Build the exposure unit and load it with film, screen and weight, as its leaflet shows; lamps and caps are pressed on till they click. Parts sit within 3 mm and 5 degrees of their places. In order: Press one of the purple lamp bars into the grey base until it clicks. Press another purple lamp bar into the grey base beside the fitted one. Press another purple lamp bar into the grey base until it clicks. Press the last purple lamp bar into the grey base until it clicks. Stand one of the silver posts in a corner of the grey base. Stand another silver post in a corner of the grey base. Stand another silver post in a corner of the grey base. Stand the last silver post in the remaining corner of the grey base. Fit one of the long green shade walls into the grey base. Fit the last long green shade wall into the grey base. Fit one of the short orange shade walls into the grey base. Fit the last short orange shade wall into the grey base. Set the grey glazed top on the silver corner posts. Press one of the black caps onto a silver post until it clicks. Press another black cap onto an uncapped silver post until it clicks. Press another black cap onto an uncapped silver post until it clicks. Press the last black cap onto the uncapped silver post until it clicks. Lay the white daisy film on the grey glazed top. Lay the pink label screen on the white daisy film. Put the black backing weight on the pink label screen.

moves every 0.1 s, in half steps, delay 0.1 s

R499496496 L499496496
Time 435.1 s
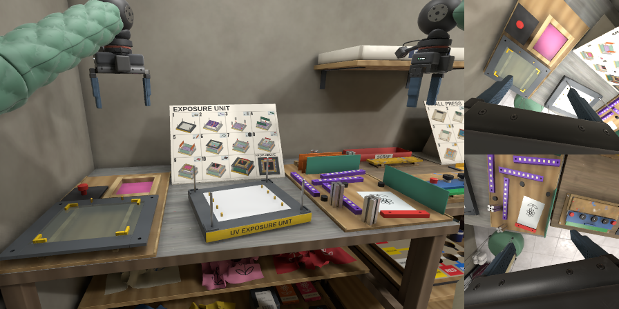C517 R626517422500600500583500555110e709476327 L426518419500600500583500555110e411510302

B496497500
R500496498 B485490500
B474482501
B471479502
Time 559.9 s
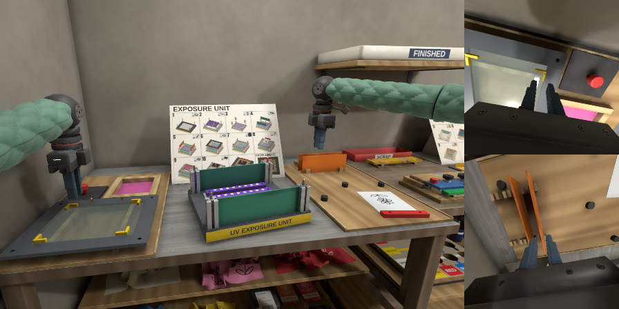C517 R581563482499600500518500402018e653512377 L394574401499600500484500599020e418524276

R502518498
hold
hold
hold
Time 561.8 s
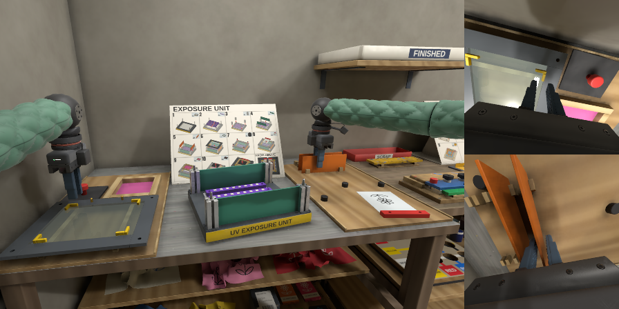C517 R581581482500600500516500401018e650518374 L394574401499600500484500599020e418524276

R498496498500500500482
hold
hold
hold
R500488498
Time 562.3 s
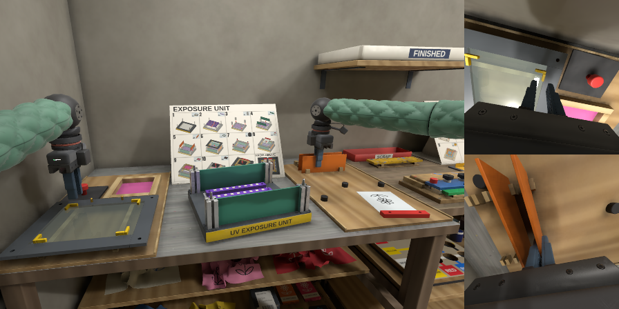C517 R581581482500600500516500401003e649518375 L394574401499600500484500599020e418524276

R500472498
R501448496
R499426494e499478518
R495420489
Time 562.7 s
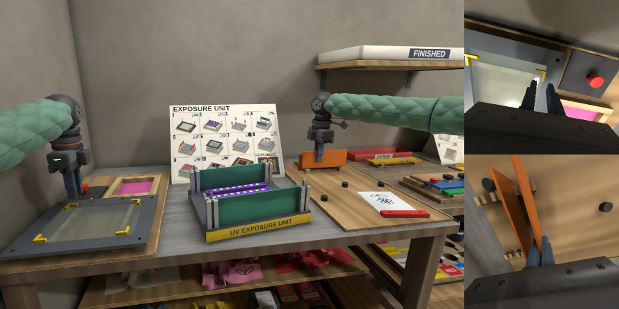C517 R581572482500600501516500401003e652515376 L394574401499600500484500599020e418524276

R490430482500496500500
R480448469500482500500
R470458453500462500500
R455468431498444500500
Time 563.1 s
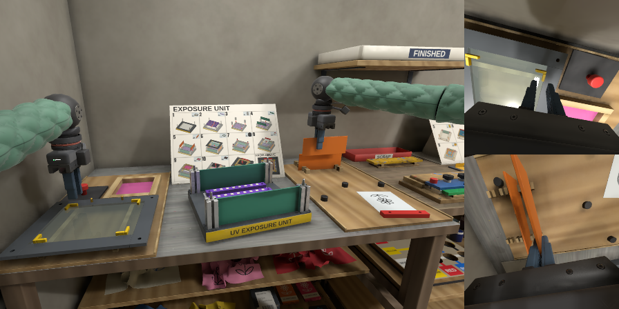C517 R577561476500600501530501405003e656512376 L394574401499600500484500599020e418524276

R444476411500434500500
R434482396500426498500e508496497
R431482391500424498500
R431482393498424500500
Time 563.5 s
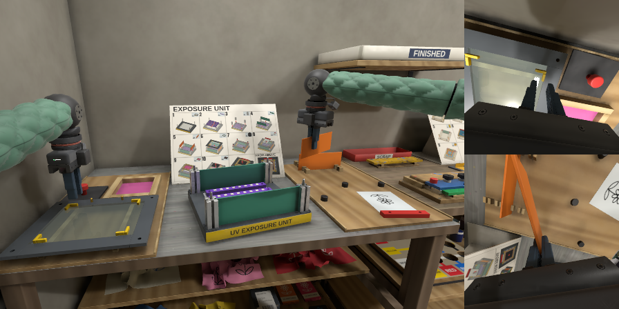C517 R566557459501600502569500427003e660510374 L394574401499600500484500599020e418524276

R431484391498422500500
R432484395500424500500
R431482393500424500500
R432482395500426500500
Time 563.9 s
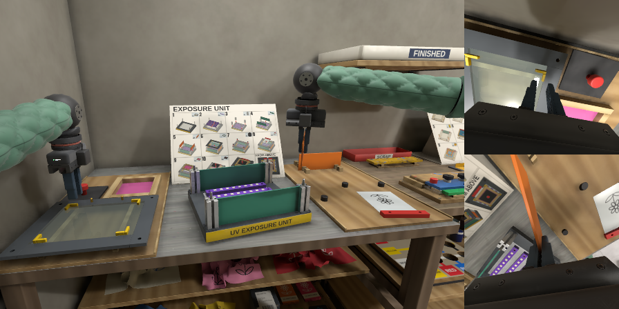C517 R551554436500600502597500476003e662509374 L394574401499600500484500599020e418524276

R434482400500428500500
R443488415500440500500
R462500440500456500500e474506510
R479512467500474500500
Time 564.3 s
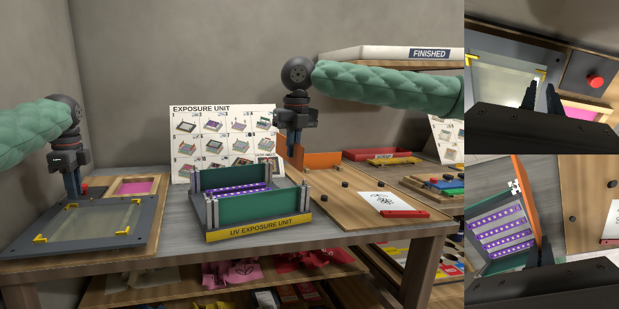C517 R539552417500600503597500524003e659510375 L394574401499600500484500599020e418524276

R490522482
R495522491500498500500
R497510495
hold
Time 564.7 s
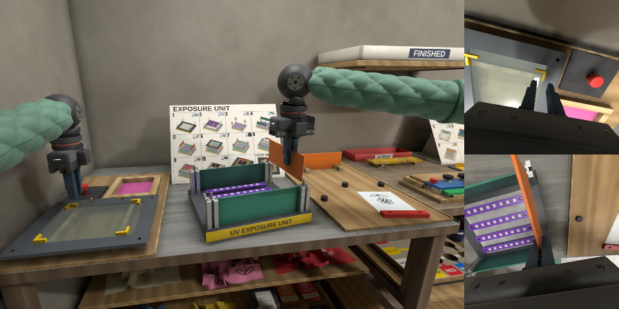C517 R537557414500600502595500532003e657511375 L394574401499600500484500599020e418524276

hold
hold
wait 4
R503500496
R503502494
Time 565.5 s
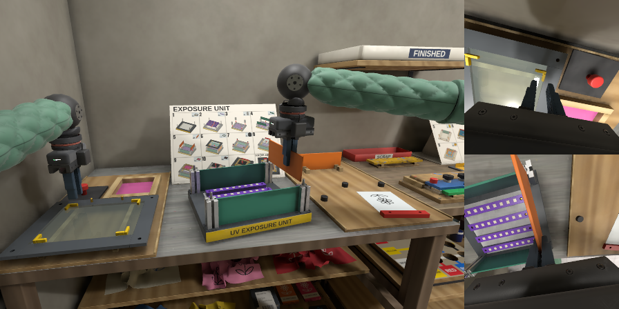C517 R537557414500600502595500531003e657512375 L394574401499600500484500599020e418524276

R503504494
R501504496
R498502498
R498500498
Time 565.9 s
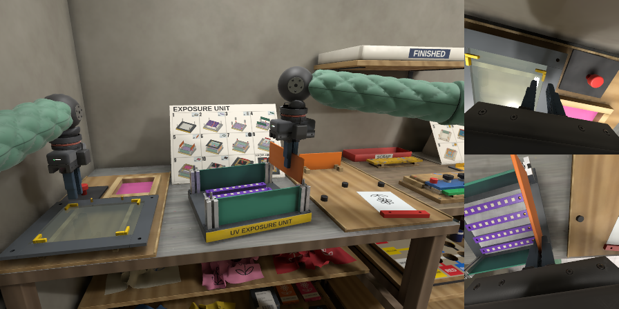C517 R537558414500600502595500531003e658512375 L394574401499600500484500599020e418524276

R498502498
R499502496
R501500496
hold
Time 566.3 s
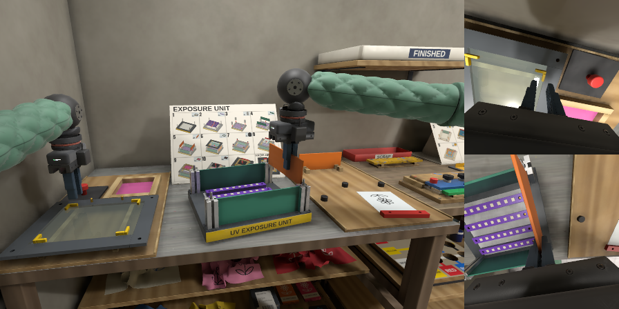C517 R537559414500600502595500531003e657512374 L394574401499600500484500599020e418524276

hold
hold
R498508498500500500500
R500522498498498500500
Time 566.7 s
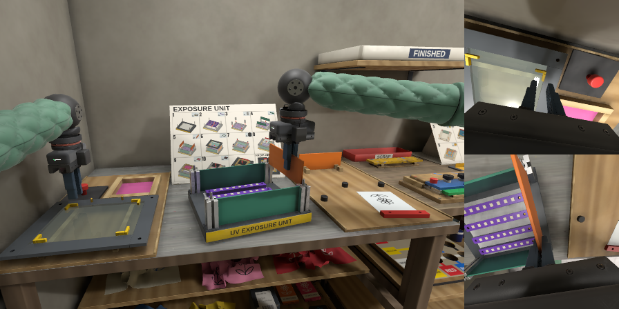C517 R537560414500600502595500532003e658512374 L394574401499600500484500599020e418524276

R500538498
R500548500498500500500
R500550498
R500544498
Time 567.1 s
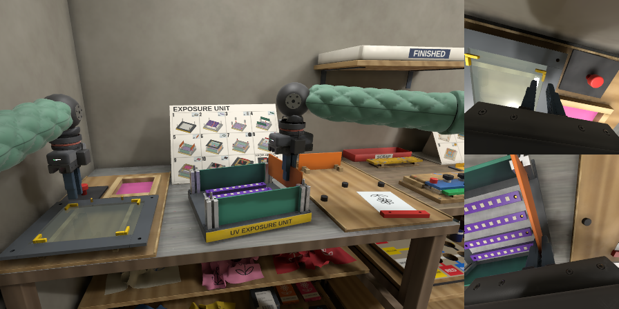C517 R537569414500600500595500532003e657515373 L394574401499600500484500599020e418524276

R501532496
R499518496
R498506498
hold
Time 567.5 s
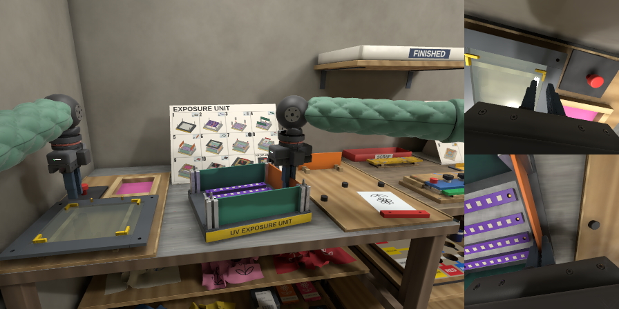C517 R537576414500600500595500532003e656518371 L394574401499600500484500599020e418524276

R500498498
hold
R500498498500500500511
hold
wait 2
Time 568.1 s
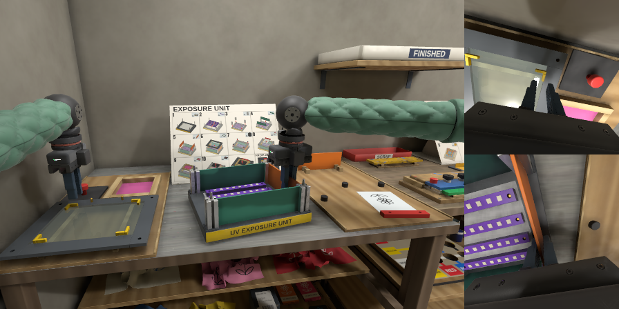C517 R537576414500600500595500532014e656518371 L394574401499600500484500599020e418524276

R498494498
R498480498
R500460498
R502434500
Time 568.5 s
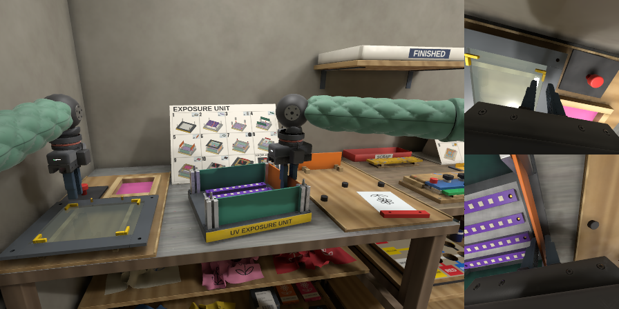C517 R537574414500600500595500532014e656517371 L394574401499600500484500599020e418524276

R504414503500500500504
R508426511500504500500
R515448524500514500500
R526470544500532500500e499488510
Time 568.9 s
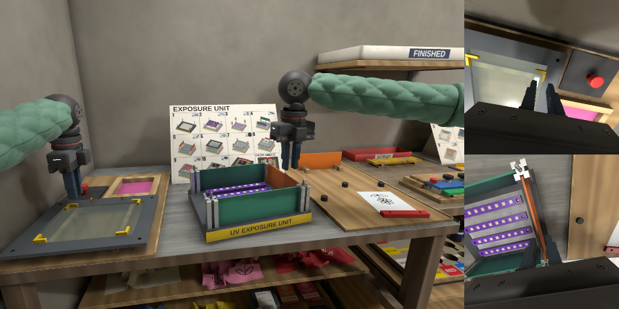C517 R538559416500600501595500530018e658513374 L394574401499600500484500599020e418524276

R539484564500550500500
R550494588500562500500
R558504601500570500500
R563506608500572500500
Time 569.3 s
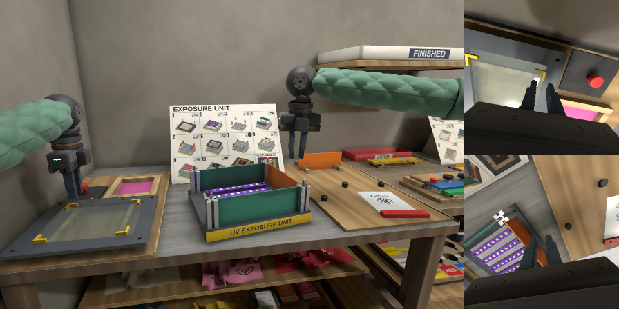C517 R547557433500600500600500491018e660510375 L394574401499600500484500599020e418524276

R565506610500574500500
R563506610502574500500
R561506608502572498500
R561506610502574498500
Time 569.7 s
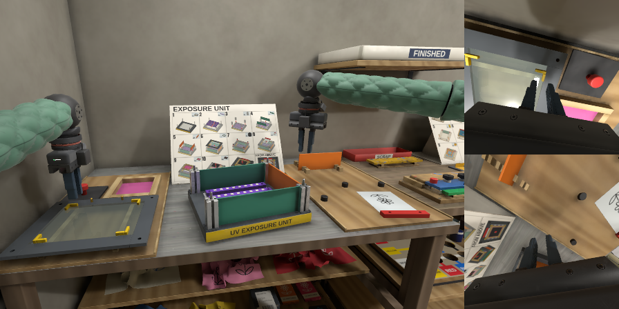C517 R561559457499600500580500440018e659511375 L394574401499600500484500599020e418524276

R561506608502572500500e452502523
R563506608502572500500e445498529
R558506603502568500500e439498532
R542514577502554498500
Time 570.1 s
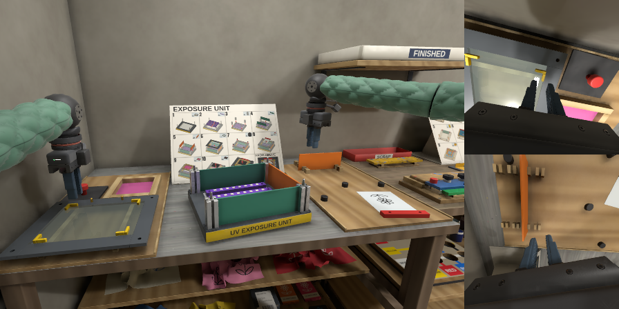C517 R574561481499600499538500408018e653511378 L394574401499600500484500599020e418524276

R527518548502536498500
R513524522502518500500
R507526507
R502516500
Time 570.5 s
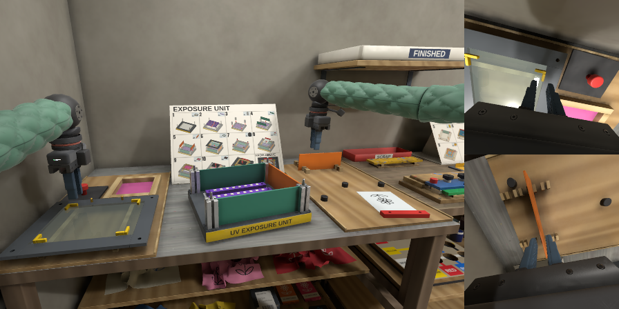C517 R580566490499600500516500401018e646511381 L394574401499600500484500599020e418524276

R500504498
hold
hold
hold
hold
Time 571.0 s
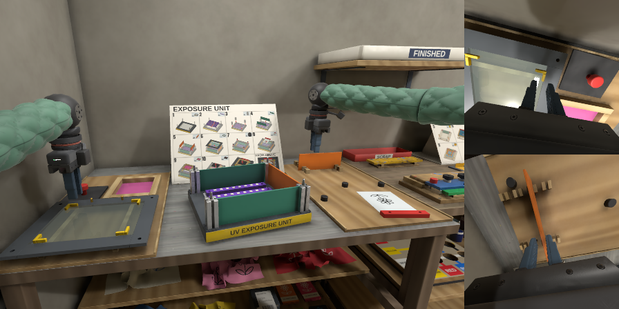C517 R580568491499600500516500401018e646512381 L394574401499600500484500599020e418524276

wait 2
R501508496
R501524496
R499542496
R498552498500500498500
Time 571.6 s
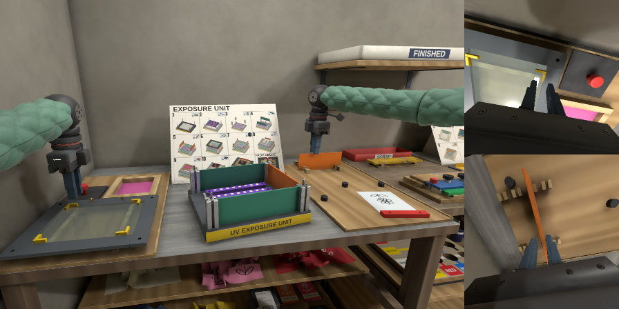C517 R580571491499600500516500401018e645513380 L394574401499600500484500599020e418524276

R498546498
R500528498
R501510496
hold
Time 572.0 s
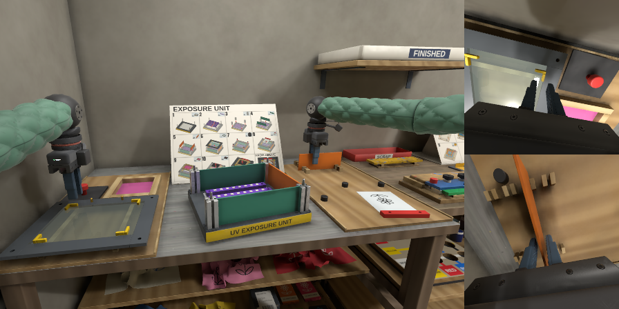C517 R580581491500600500516500401018e642516379 L394574402499600500484500599020e418524276

hold
hold
hold
R498496498500500500482
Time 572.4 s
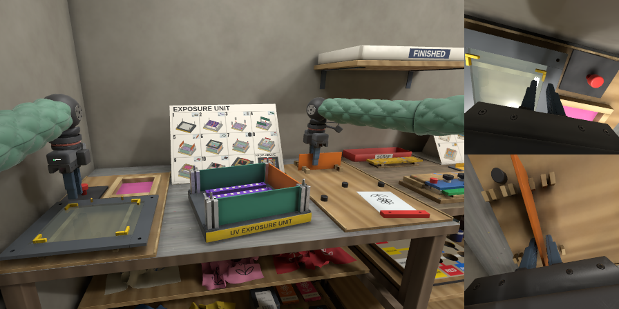C517 R580582490500600500517500401018e642516379 L394574401499600500484500599020e418524276

hold
hold
hold
R500486498
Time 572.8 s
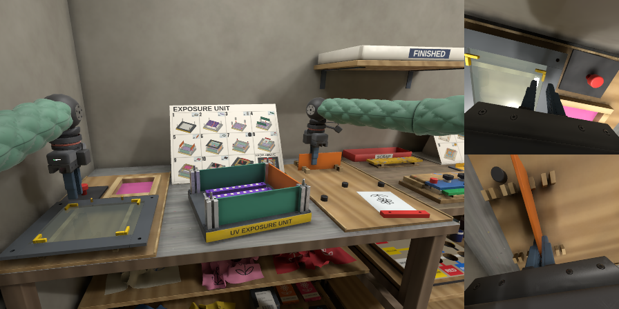C517 R580582491500600500517500401003e642516379 L394574401499600500484500599020e418524276

R500472498
R499452496
R497432492e498480514
R485432478500494500500e501482510
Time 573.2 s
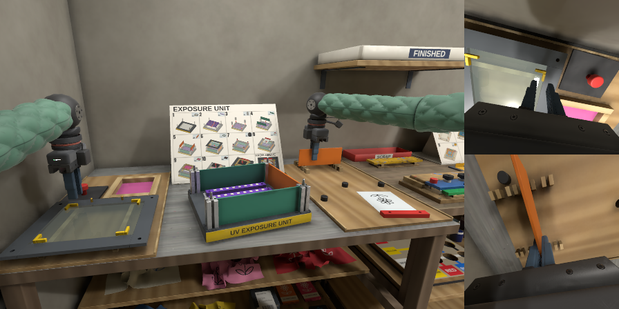C517 R579575490500600500517500401003e643515379 L394574401499600500484500599020e418524276

R466446457500484500500e499494504
R443460433500474500500e496506497
R427462417500464500500e494508497
R420466410500458500500
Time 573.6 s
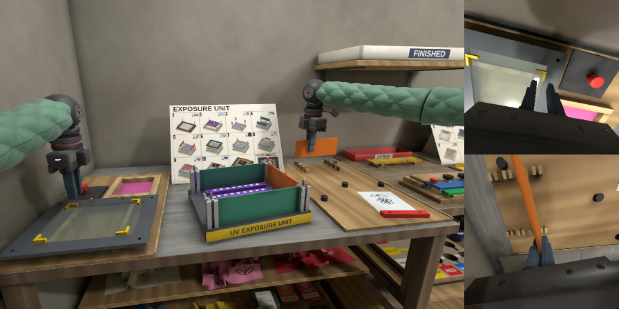C517 R568564478500600501534501406003e649513378 L394574401499600500484500599020e418524276

R412468407498452498500
R410470408498450500500
R410472408500450500500
R414472411500450500500e466508509
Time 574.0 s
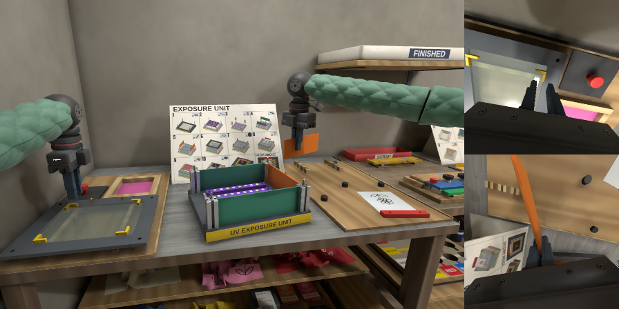C517 R550558458501600501565501424003e647515377 L394574401499600500484500599020e418524276

R412470411500450500500e460504514
R410470408500450500500e453506516
R410472406500448500500
R412472411500450500500
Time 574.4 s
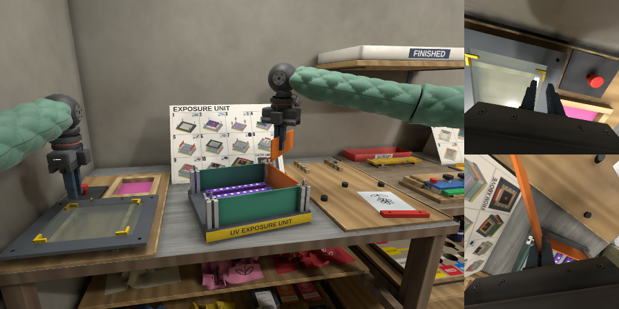C517 R533553442501600502586500450003e643516379 L394574401499600500484500599020e418524276

R412472413500450500500
R410476410500450498500
R410480412500452498500
R408490412500454500500e421510513
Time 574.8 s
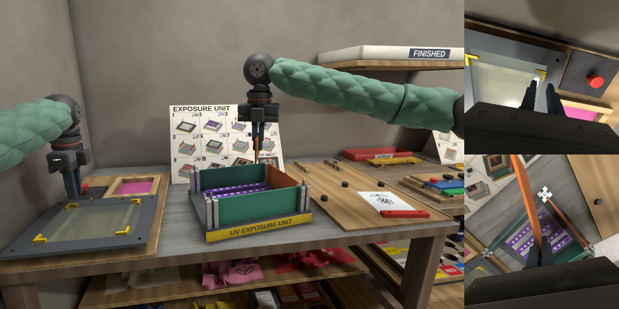C517 R514549423501600502599500485003e633518381 L394574401499600500484500599020e418524276

R403496413500458502500e417506512
R403502417500462500500e420488523
R404508422500466500500e416486522
R415514429500470500500e420502509
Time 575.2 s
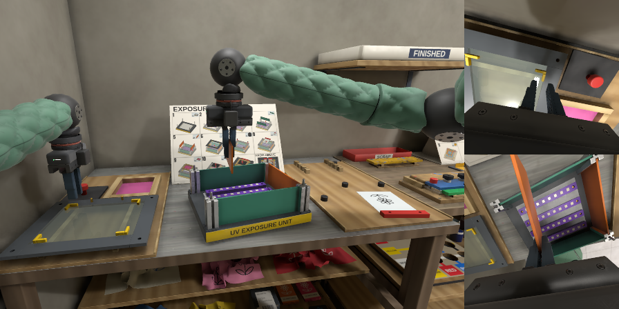C517 R493549405500600503599499516003e618518385 L394574401499600500484500599020e418524276

R432522442500474502500
R455526461500482502500
R479528481
R495522493
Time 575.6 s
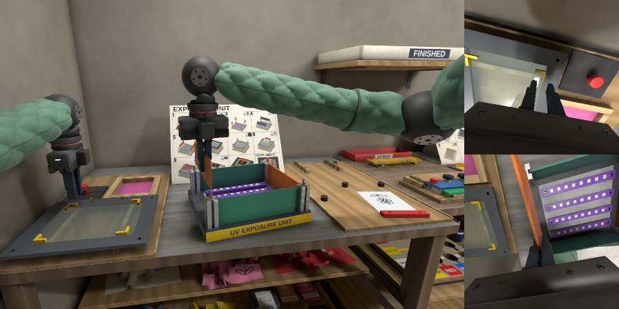C517 R480555395499600502595500532003e606519385 L394574401499600500484500599020e418524276

R502510498
hold
hold
hold
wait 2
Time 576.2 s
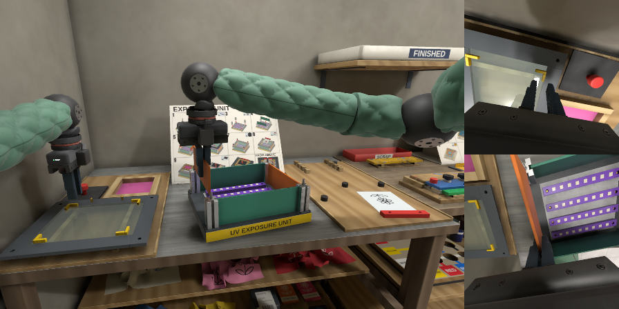C517 R480557395499600502595500532003e605521384 L394574401499600500484500599020e418524276

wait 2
R501500496
R501504496
R501506496
R501504496
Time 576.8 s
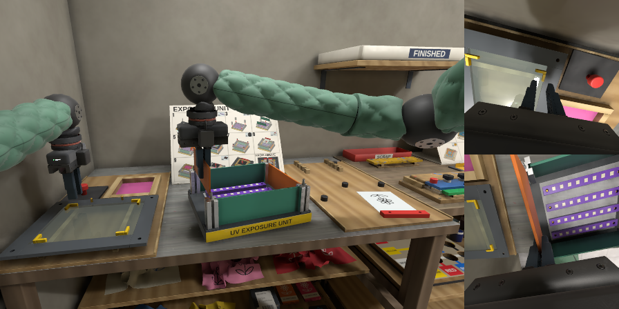C517 R480558394499600502595500532003e605521384 L394574401499600500484500599020e418524276

R501502496
R500500498
R500502498
R500504498
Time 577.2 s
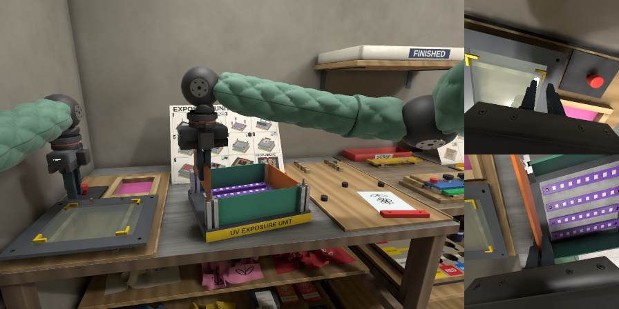C517 R480560394499600502595500532003e605521383 L394574401499600500484500599020e418524276

hold
hold
hold
R500508498
R500522498498500498500
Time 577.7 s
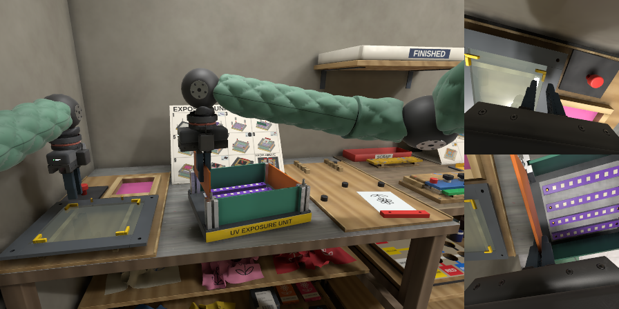C517 R480560394499600502595500532003e606522383 L394574401499600500484500599020e418524276

R500538498496500497500
R500548498
R500550498
R500544498
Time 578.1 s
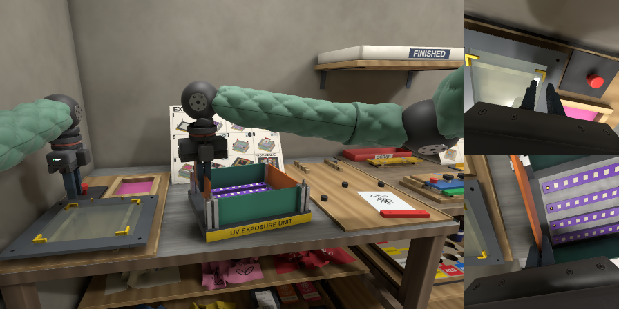C517 R480568394500600500595500532003e605524381 L394574401499600500484500599020e418524276

R500530498
R500518498
R500508498e490498503
hold
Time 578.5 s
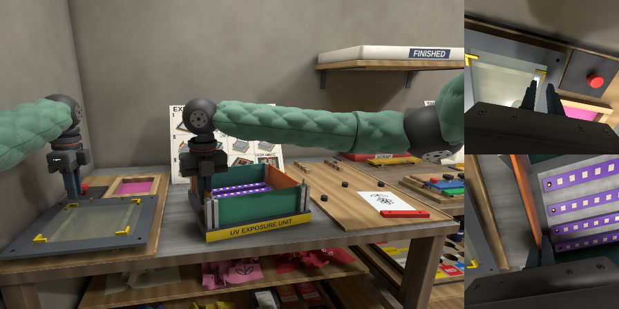C517 R480576395500600500595500532003e606527379 L394574401499600500484500599020e418524276

hold
R500496498
hold
hold
hold
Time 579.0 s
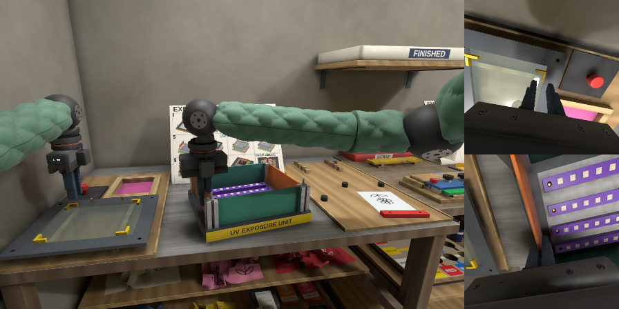C517 R480576395500600500595500532003e606526380 L394574401499600500484500599020e418524276

R500498498500500500511
hold
hold
hold
R500496498
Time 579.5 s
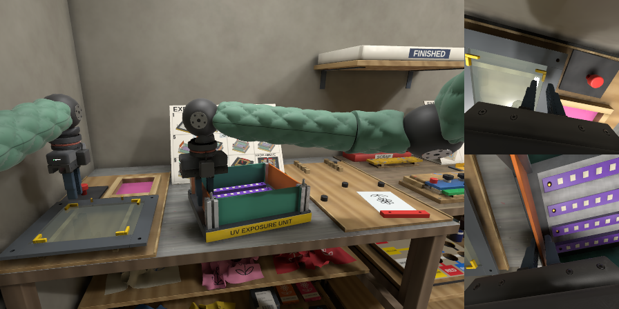C517 R480576395500600500595500532014e606526380 L394574401499600500484500599020e418524276

R500486498
R501470496
R499442496
R498418498500500500506
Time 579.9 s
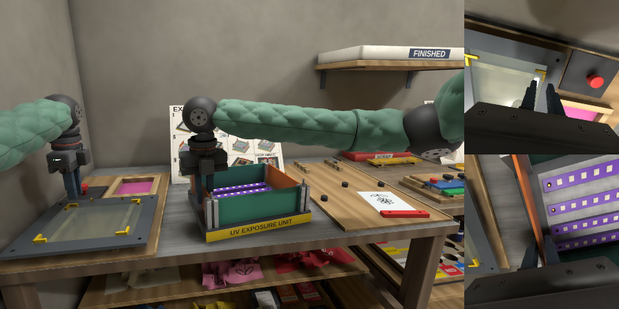C517 R480572394500600500595500532014e605524381 L394574401499600500484500599020e418524276

R489414492
R476432484500502500500
R452462471500506500500
R427494459500508500500e416508492
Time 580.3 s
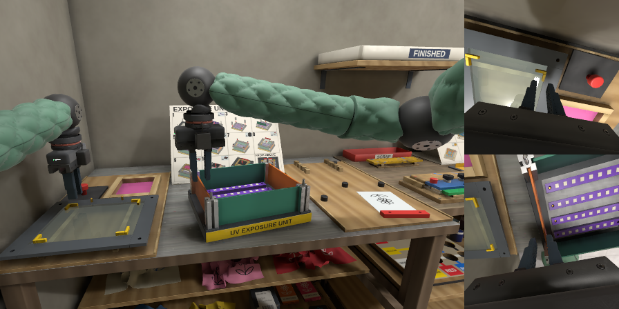C517 R477558393500600500595500531020e602522383 L394574401499600500484500599020e418524276

R412518451500510500500e404514482
R401528445500512500500
R399534441500512500500
R399534441502512500500
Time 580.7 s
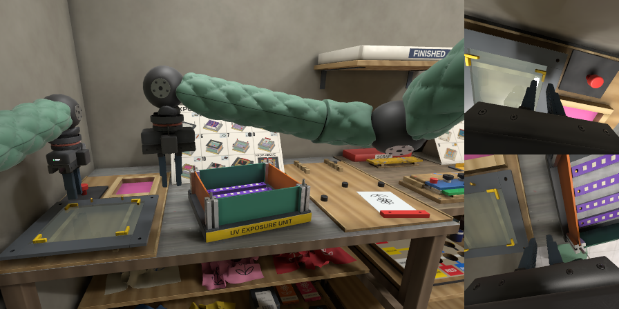C517 R457562382500600500597500523020e579526377 L394574401499600500484500599020e418524276

R420538454502510500500
R442542465500506502500
R467542479500504502500
R487536492e479504489
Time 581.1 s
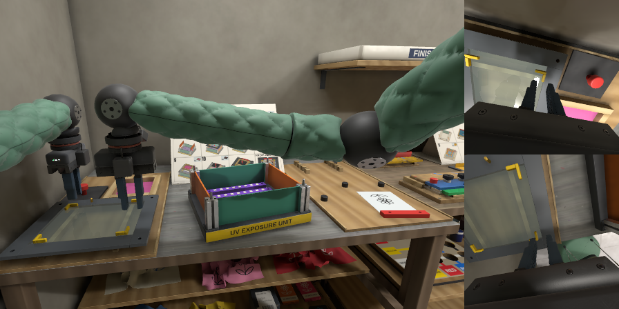C517 R441570374501600500599500517020e567529371 L394574401499600500484500599020e418524276

R500520500
hold
R504498499
hold
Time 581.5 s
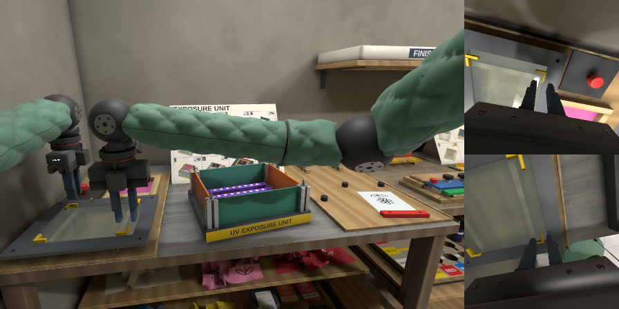C517 R439575373500600500599500516020e566530370 L394574401499600500484500599020e418524276

hold
R502496500
hold
hold
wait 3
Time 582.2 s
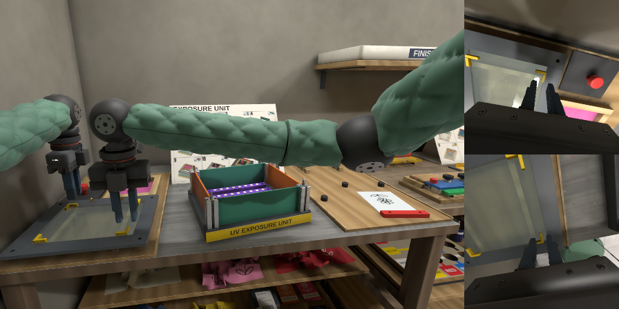C517 R439575373500600500599500516020e566530370 L394574401499600500484500599020e418524276

R504498501
hold
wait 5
R500508500 L498510500502500498500
R498522500 L494522501
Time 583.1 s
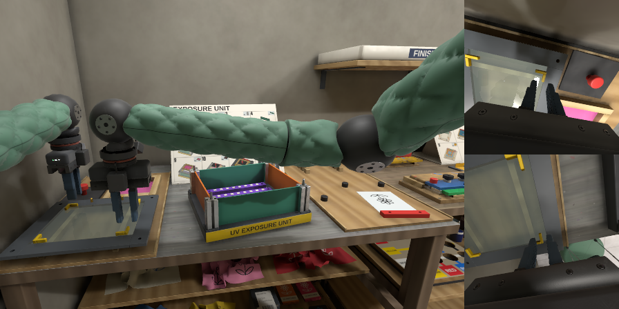C517 R440575373500600500599500516020e566530370 L394574401499600500484500599020e418524276

R498528498 L496530499
R500526498 L500528500
R502514500 L504518499
hold
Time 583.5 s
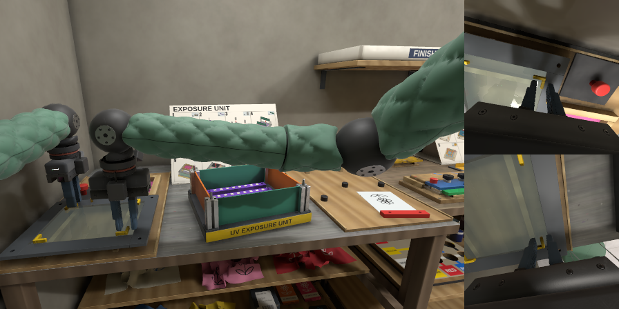C517 R439581373500600500599500516020e565532368 L393581401500600500484500599020e420525276

R502496498
hold
hold
hold
